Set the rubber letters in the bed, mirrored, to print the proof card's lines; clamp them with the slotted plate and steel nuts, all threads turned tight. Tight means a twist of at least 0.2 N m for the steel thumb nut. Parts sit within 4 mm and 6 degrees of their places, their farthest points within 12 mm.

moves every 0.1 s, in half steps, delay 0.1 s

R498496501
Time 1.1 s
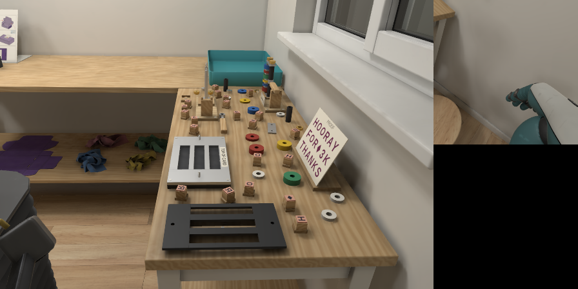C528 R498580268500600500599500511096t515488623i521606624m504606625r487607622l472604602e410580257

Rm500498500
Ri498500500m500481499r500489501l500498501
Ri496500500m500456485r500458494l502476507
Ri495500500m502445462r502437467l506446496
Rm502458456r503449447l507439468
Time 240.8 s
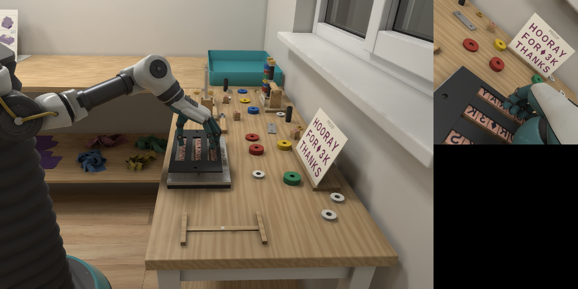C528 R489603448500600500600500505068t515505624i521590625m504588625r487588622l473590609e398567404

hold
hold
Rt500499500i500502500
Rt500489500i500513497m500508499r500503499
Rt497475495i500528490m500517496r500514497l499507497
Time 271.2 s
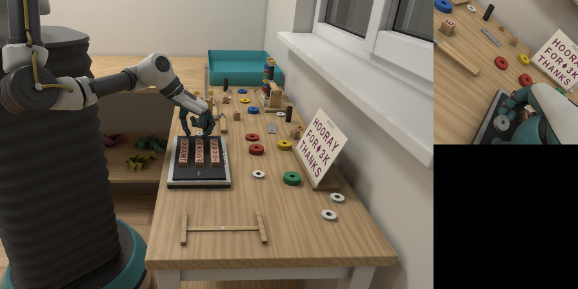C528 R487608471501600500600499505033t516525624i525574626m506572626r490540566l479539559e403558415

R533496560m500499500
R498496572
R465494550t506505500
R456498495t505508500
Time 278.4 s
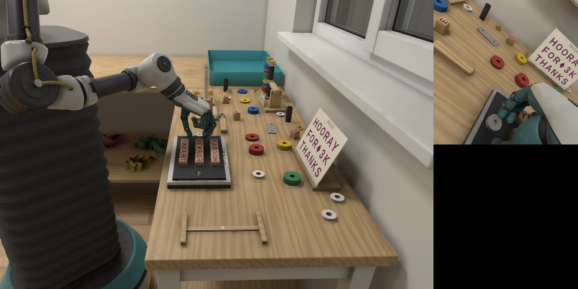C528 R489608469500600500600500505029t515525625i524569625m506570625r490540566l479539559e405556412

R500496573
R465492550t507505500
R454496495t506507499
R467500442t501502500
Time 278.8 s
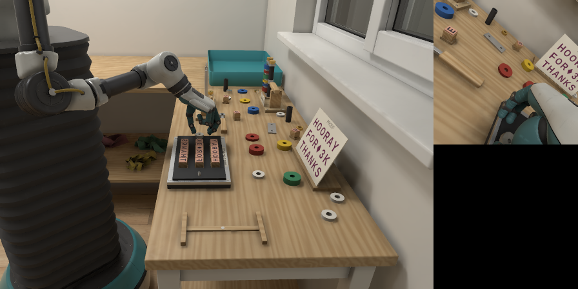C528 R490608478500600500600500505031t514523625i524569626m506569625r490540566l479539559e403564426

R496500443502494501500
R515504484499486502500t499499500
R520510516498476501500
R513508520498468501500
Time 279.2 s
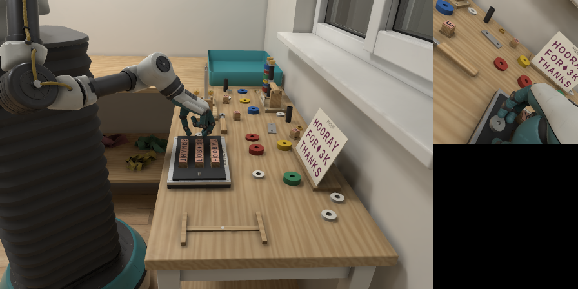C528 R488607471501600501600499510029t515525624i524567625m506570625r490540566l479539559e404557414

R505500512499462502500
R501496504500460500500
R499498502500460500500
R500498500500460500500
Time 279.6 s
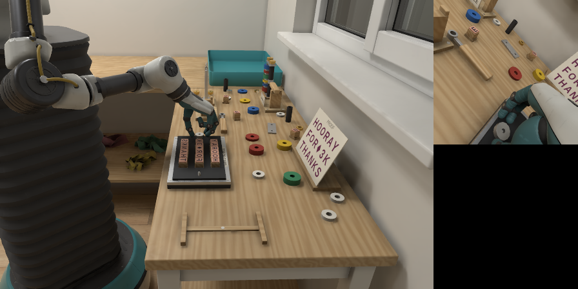C528 R490609474500600500594500534030t515524624i524569626m506569625r490540566l479539559e408554410

R499498502500462500500
R499498502500468500500
R499498502500474500500
R499498502500480500500
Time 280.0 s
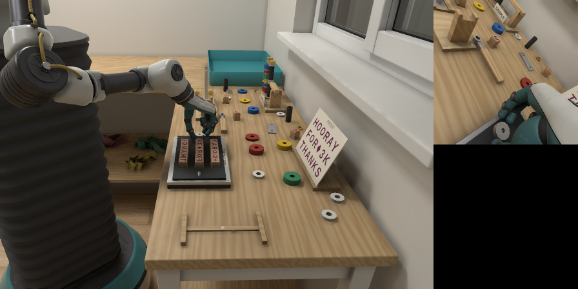C528 R490609473500600500582500557030t515524624i524569626m506569625r490540566l479539559e414547403

R499498502500488500500
hold
hold
Rt500504500i500494500m500495500
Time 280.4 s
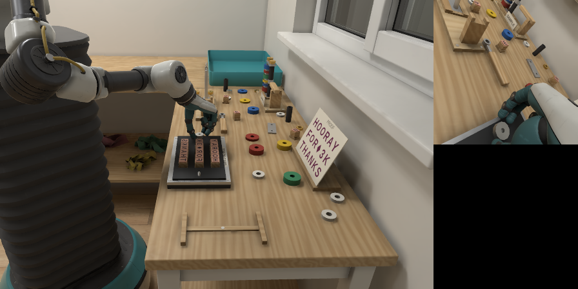C528 R490609473500600500576500565030t515524624i524569626m506569625r490540566l479539559e417544400

R500498500
Rt500504500i500494500m500495500
Rt500499500i500494500m500495500
Ri500494500m500495500
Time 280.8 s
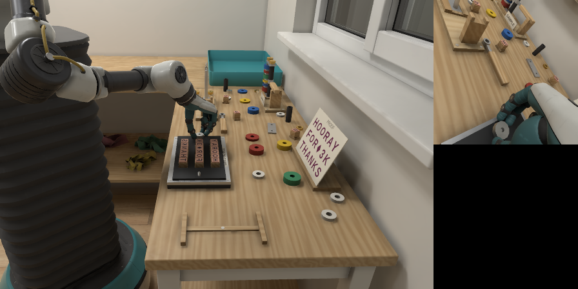C528 R490609473500600500576500565022t515527624i524563626m506564625r490540566l479539559e417543400

R501498502500502500500i500499500m500495500
R499500502500514500500t501514497i499493497m500495497r500500499l500500499
R498500501500526500500t502527491i497487494m499490494r500500497l500500498
R498498501500538500500t504537485i497482492m499485491l500500497
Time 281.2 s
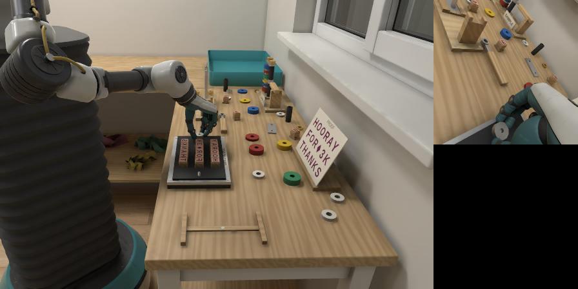C528 R490609473500600500578500563019t515526624i524560626m506561626r490540566l479539559e416544401

R499498502500544500500t504534486m499484492r500500497
R500496500500546500500m499482492r500500497l501501497
R500496500500546500500t506533486r500500497
R499496502500544500500t508533486r500500497l501501498
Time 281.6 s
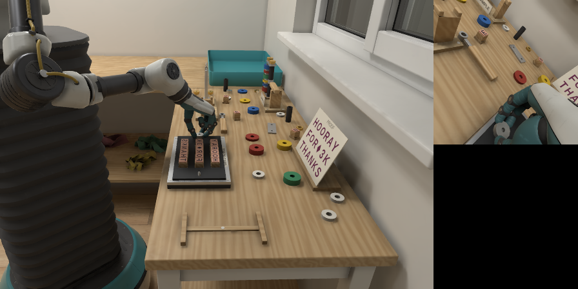C528 R490609473500600501593500537015t512530624i526558625m505561625r490540562l479539556e409552408

R501496502498540499500i494484493m501484492r500500497l500500498
R501496502498536499500
R501498502500536500500t511532486i495483493r500501498l500500498
R499498502500532500500
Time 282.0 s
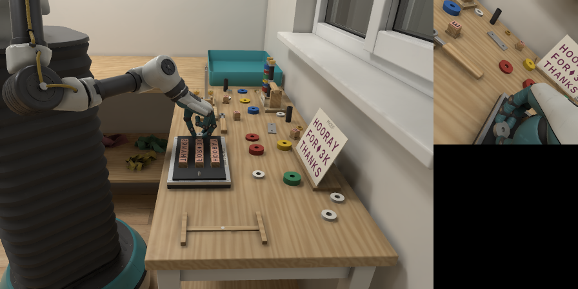C528 R490609473500600501600500510014t511530623i524558625m505561625r491540559l479540553e404559417

R500496500500528500500
R499496502499522502500t513533485m500483491r499501499l500501499
R499498502498516501500
R499498502498510499500
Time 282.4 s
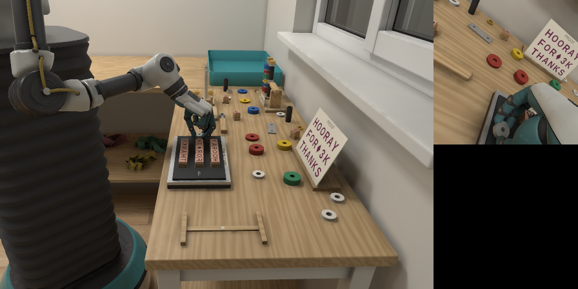C528 R490609473500600501599500490013t510531623i527557625m506561625r490541557l479540552e402563424

R499496502500510500500t514533485i493483492r500501499l500501499
R499496502500510500500
R499498502500510500500t515533485m497481490r500501499
R499498502500510500500
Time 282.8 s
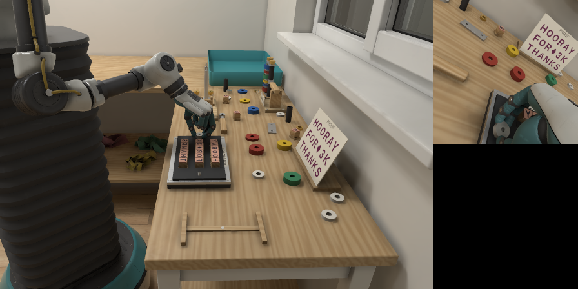C528 R490609473500600501599500483015t510530623i524558625m508562625r490542556l478542551e402564427

R498498501500510500500t517534484i497482492
R498498499499512502500
R500498500499512502500
R499496502500510500500i494481491m500482491
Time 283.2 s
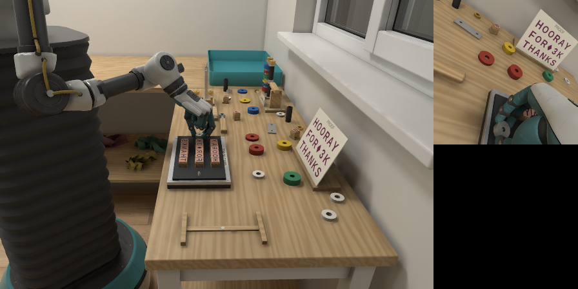C528 R490609473500600501597500477014t513531623i526558625m506561625r490543556l478542551e402565429

R499496502500510500500
R501496502498510499500
R499496504498512499500
R499496504500512500500
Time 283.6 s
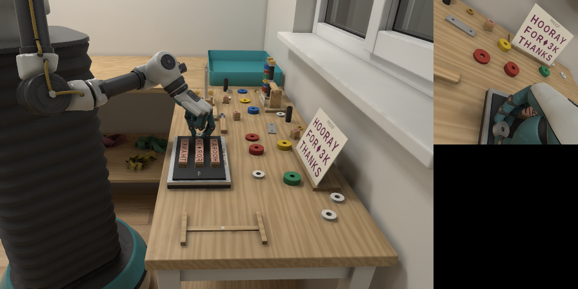C528 R490609473500600500596500471015t513530624i526558625m508562625r490543556l478542551e402566431

R499496502500512500500t516534484m497481490
R499498502500510500500
R499498504500512500500
R499496504500518500500
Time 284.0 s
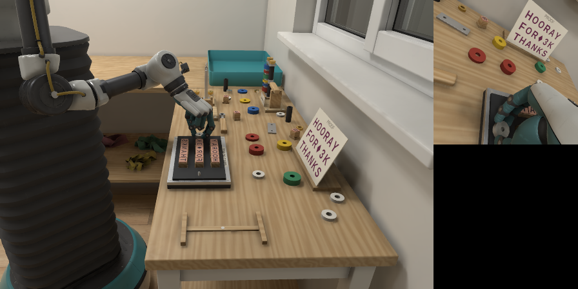C528 R490609473500600500593500464015t513530624i526558625m509562625r490543556l478542551e402567434

R499498502500496500500
Rt517534483m496480489
hold
hold
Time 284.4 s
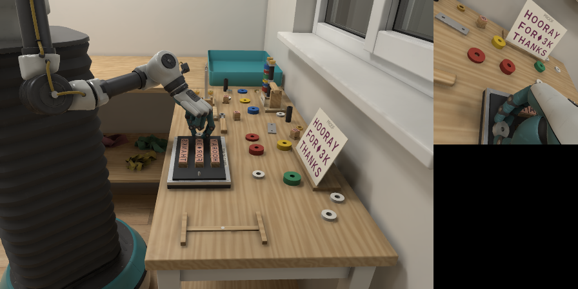C528 R490609473500600500593500464015t515530624i526558625m509562625r490543556l478542551e401566433

hold
Rt510522492i496488495m497488494
Rt502504499i499498499m499498499
Rt500498500i500502500m501502500
Rt500496500i500504500m502504500
Rt501493500i500510500m501507500r500499502l500499501
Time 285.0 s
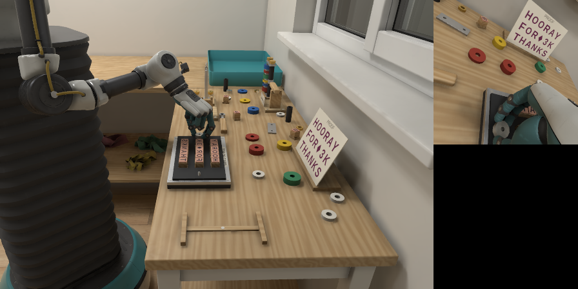C528 R490609473500600500593500464018t515528624i527559625m508563625r490543556l478542551e401566433

Rt501492500i500512500m500509500r500497503
Rt500496500i498509500m497506500r500498506l500499504
Rt500500501i497503500m497502500r500499504l501497505
R499490502m498499500r500500503l501498506
